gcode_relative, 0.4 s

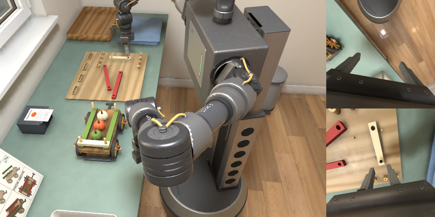R 370 -586 844, 0 0 -100, -23 -97 0, 34. L 364 298 940, 0 0 -100, -41 91 0, 110. Base. Camera 394 807 1761, -12 -68 -72, -99 17 0

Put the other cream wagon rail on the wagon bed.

T1 G91 G1 X0.1 Y-1.6 Z-39.3 A0.0 B0.0 C-0.5 S34.1
